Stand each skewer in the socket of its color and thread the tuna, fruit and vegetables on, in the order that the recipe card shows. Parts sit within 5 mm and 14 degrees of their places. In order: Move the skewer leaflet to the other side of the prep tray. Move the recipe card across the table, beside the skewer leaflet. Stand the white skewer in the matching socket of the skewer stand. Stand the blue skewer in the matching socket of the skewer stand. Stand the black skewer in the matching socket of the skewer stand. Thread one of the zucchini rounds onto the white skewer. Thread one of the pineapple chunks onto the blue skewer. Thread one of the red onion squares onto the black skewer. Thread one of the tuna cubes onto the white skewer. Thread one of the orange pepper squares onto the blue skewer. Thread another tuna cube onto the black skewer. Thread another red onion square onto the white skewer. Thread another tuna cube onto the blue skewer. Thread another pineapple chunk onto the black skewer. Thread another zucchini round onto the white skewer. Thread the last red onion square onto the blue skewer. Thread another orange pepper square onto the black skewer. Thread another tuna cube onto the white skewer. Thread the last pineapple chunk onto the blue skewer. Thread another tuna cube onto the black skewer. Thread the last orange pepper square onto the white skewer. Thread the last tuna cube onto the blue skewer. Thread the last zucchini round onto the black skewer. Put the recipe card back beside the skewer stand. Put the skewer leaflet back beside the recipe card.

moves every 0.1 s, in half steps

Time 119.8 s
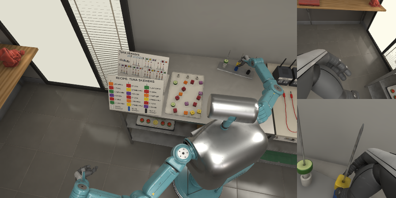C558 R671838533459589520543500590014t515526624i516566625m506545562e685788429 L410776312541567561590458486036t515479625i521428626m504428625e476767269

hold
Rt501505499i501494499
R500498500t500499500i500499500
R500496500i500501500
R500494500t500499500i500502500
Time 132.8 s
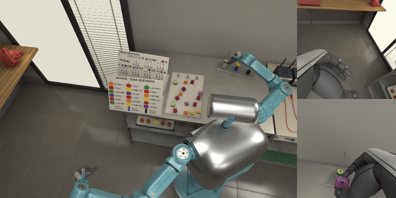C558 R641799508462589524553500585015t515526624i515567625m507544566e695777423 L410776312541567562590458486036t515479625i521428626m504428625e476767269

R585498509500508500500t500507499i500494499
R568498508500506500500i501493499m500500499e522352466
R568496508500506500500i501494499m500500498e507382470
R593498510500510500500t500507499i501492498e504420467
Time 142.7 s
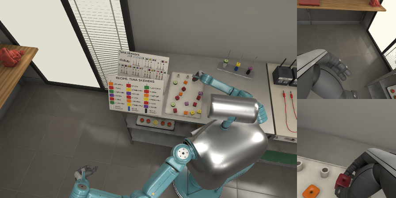C558 R577845505458589519542500591012t515527624i516565625m507544567e650811434 L410776312541567561590458486036t515479625i521428626m504428625e476767269

R579436533
R586438536m500500497
R584438536
R584436536500502500500e554454507
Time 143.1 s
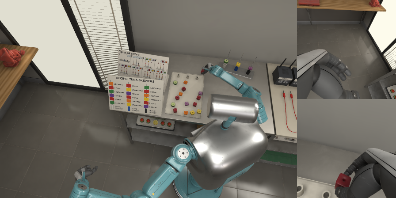C558 R594832512459589519542500591012t515528624i516565625m507544564e661804436 L410776312541567561590458486036t515479625i521428626m504428625e476767269

R584436536m500501499
R586436536
R585438534
R584436536
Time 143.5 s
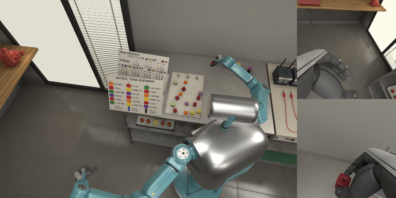C558 R614817521459589519542500591012t515528624i516565625m507545563e671795437 L410776312541567561590458486036t515479625i521428626m504428625e476767269

R584440536
R588444537
R590450537
R592456538500502500500
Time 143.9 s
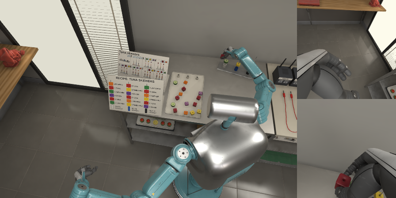C558 R632805528459589519542500591012t515528624i516565625m507545563e676787437 L410776312541567561590458486036t515479625i521428626m504428625e476767269

R592464538
R592470538
R577476531
R553484521
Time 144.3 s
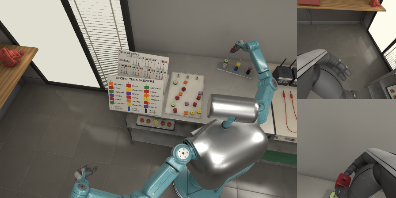C558 R649799535459589519543501590012t515528624i516565625m507545563e677781438 L410776312541567561590458486036t515479625i521428626m504428625e476767269

R529492513
R511496506
hold
hold
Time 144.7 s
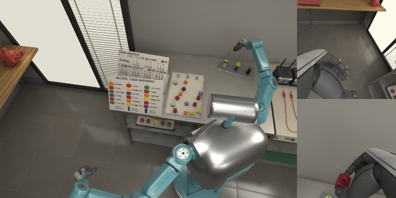C558 R654797538459589519543500590012t515528624i516565625m507545563e677780439 L410776312541567561590458486036t515479625i521428626m504428625e476767269

R486504515500504498500
R473508529500506498500
R467508532
R476508523
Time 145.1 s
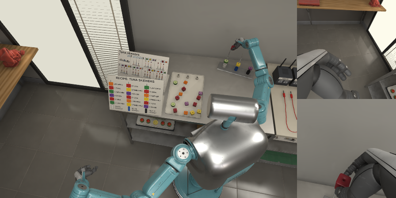C558 R650798542460589520545500589012t515528624i516565625m507545563e671780443 L410776312541567561590458486036t515479625i521428626m504428625e476767269

R488512510
R496514503
R500520502t502511498i501490498
R500526502
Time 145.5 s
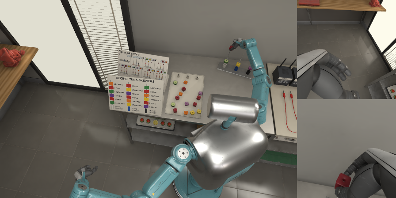C558 R648801544460589520545500589012t515528624i516565625m507545563e669781443 L410776312541567561590458486036t515479625i521428626m504428625e476767269

R500552500
R500576500e508528486
R502592498e508532486
R502592500e502532487
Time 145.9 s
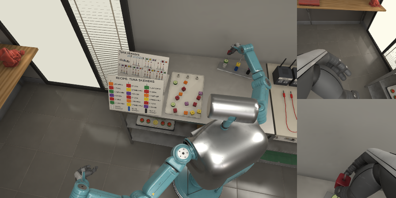C558 R649816544460589520545500589012t516528624i516566625m507545563e670786441 L410776312541567561590458486036t515479625i521428626m504428625e476767269

R500592500
R500586500
R500558500
R500526500
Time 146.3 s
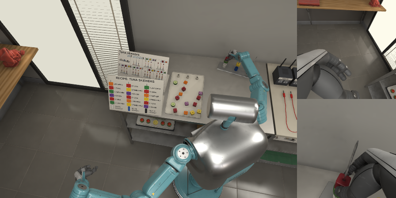C558 R648832544460589520545500589012t516528624i516566625m507545563e668792440 L410776312541567561590458486036t515479625i521428626m504428625e476767269

R500506500
hold
hold
hold
Rt500505499i500494499
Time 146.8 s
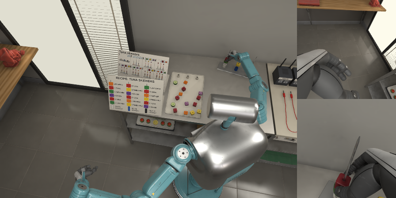C558 R648833544460589520545500589012t516528624i515566625m507545563e668792440 L410776312541567561590458486036t515479625i521428626m504428625e476767269

R500498500t500499500i500499500
Ri500501500
R500494500t500499500i500502500
R500484500t500499500i500502500
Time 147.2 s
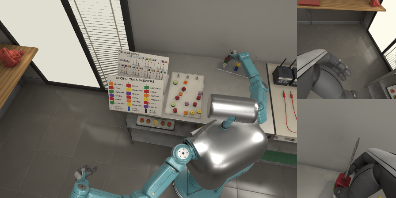C558 R648833544460589520545500589015t516526624i515568626m507545563e668792440 L410776312541567561590458486036t515479625i521428626m504428625e476767269

R500468500t500497500i500502500
R502440500t500494500i501505500m500499504
R500416500i500505500m500499506
R500400500t499496500m499500506
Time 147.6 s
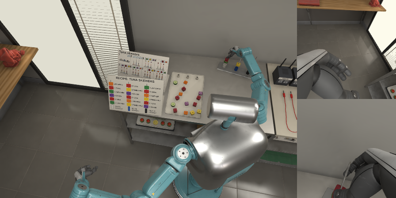C558 R648819544460589521545500589023t516521624i515573626m507544567e670788440 L410776312541567561590458486036t515479625i521428626m504428625e476767269

R498396498t499499500m499500506
R493402495t500497500i500503500m500500505
R482420491t500497500m500500502
R455460477m500500502
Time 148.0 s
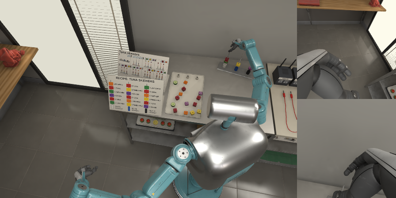C558 R647801543460589521546500589026t515519624i515576626m506544572e670782443 L410776312541567561590458486036t515479625i521428626m504428625e476767269

R431502464498502498500e506514491
R415526454497502496500
R410532451m500500501
R408536451498500498500
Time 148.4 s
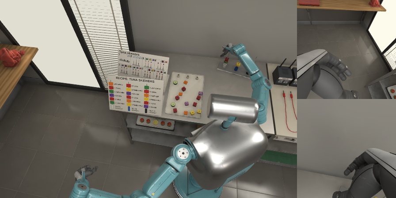C558 R628805533462590521547499588028t515518624i515576626m506544574e670786441 L410776312541567561590458486036t515479625i521428626m504428625e476767269

R410536451498502498500
R410538453497502496500
R410540453
R413542455498502498500
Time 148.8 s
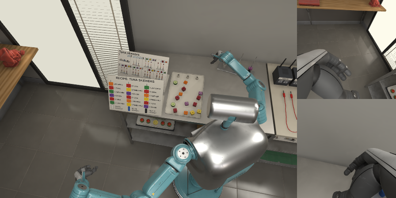C558 R609813523464591520548500588028t515517624i515576626m506544574e664793441 L410776312541567561590458486036t515479625i521428626m504428625e476767269

R415548454498502498500e460528503
R417552454497502496500e458528501
R417554456e453530498
R419558458498500498500
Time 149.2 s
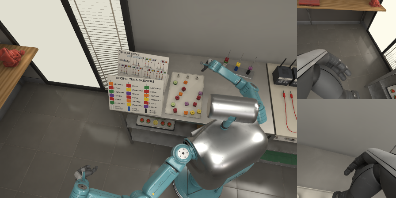C558 R594823514466592519549500587028t515517624i515576626m506544574e655799441 L410776312541567561590458486036t515479625i521428626m504428625e476767269

R419560458498502498500
R421560457497502496500
R421558457
R424556459500502498500
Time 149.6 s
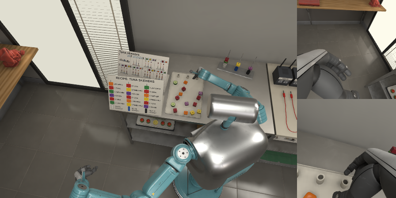C558 R577835505468593519550500587028t515517624i515576626m506544574e643806439 L410776312541567561590458486036t515479625i521428626m504428625e476767269

R430552462500502498500e443520490
R446538471
R466524482500500498500
R486512490
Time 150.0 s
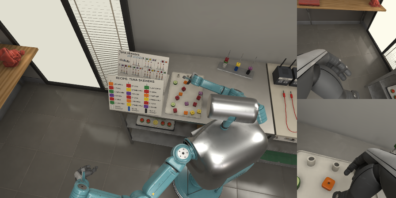C558 R565844499469593519551499586028t515517624i515576626m506544574e634810437 L410776312541567561590458486036t515479625i521428626m504428625e476767269

R495504497
hold
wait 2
R491510516498500500500
R479522532
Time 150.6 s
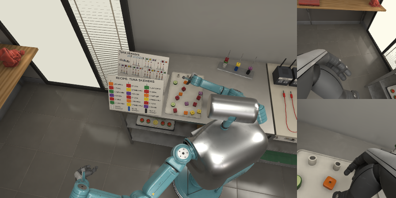C558 R565845500469593518551500586028t515517624i515576626m506544574e632810437 L410776312541567561590458486036t515479625i521428626m504428625e476767269

R475526533
R482526526
R490532514
R497536505t500503500i500496500
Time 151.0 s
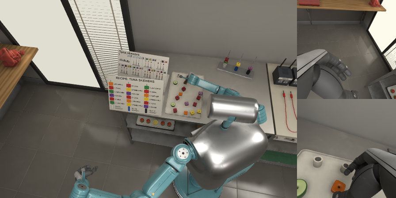C558 R561851505470594517551500586028t515517624i515576626m506544574e626809437 L410776312541567561590458486036t515479625i521428626m504428625e476767269

R500534500t500508500i500491500
R500526500t500509500i500490500
R500516498t500505499i500495499m500500499
Rt499500500i500497500m500500501
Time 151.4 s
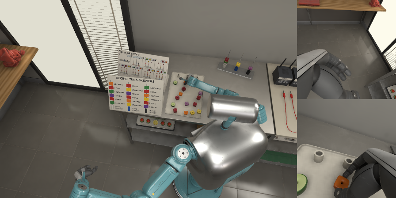C558 R561856505469593518551500586016t515525624i515568626m506544574e625810436 L410776312541567561590458486036t515479625i521428626m504428625e476767269

Rt499500500i500496499
Rt500504499i500492498m500500499
Rt501509498i501489497m500500497
R500504500i501491498
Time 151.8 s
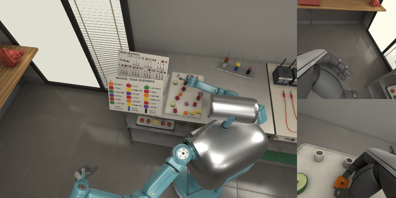C558 R561856505469593518551500586015t515525624i515566625m506544573e625810436 L410776312541567561590458486036t515479625i521428626m504428625e476767269

Rm500500497
R500496500m500500497
R500484500m500500497
R504460501t500507499i501494499m500500497
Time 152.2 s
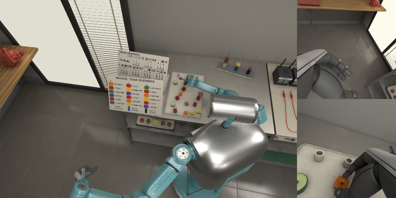C558 R561856505469594518551500586014t515525624i515565625m506544570e625810436 L410776312541567561590458486036t515479625i521428626m504428625e476767269

R515438503t500504499i501497499m500500497e523482516
R536428506t500503500i500498500m500500497e542478521
R561428511500498500500i500497499m500500499
R580428516
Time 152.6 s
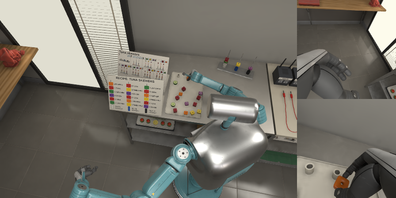C558 R568841506469593518550500586015t515525624i515566625m506544566e633806440 L410776312541567561590458486036t515479625i521428626m504428625e476767269

R586428517500498500500t500505499i500495499
R584428515t500506499
R584430515500498500500t500507498i501494499m500500499
R584430517t500508498i501493498m500501498e568464506
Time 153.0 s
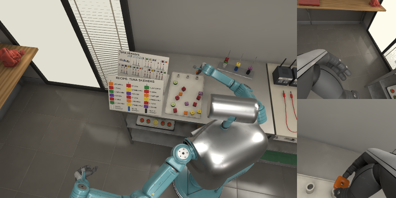C558 R584828509469593518550500587015t515525624i515566625m506544566e648802441 L410776312541567562590458486036t515479625i521428626m504428625e476767269

R584428517498498500500t500504499i501495499
R586428515498496500500t500502499i500497499m500500501
R586430515
R586434517m500499502
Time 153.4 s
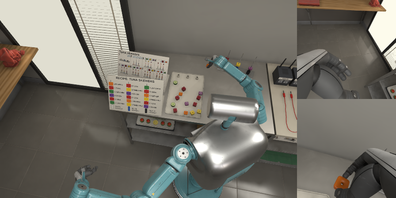C558 R604811513468593517548500588015t515525624i515566625m507544566e662794442 L410776312541567561590458486036t515479625i521428626m504428625e476767269

R588440517500498500500t501504500
R593450518
R597462519e560464481
R601474519500498498500
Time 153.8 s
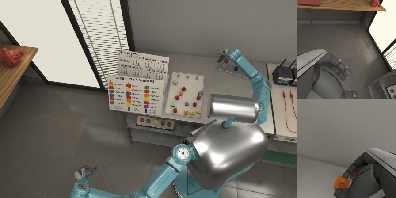C558 R623800517468593516547501588015t515525624i515566625m507544567e673787439 L410776312541567562590458486036t515479625i521428626m504428625e476767269

R605484520
R607494519502498500500
R609498519
R611500521500498500500t500505499i501496499m500500501
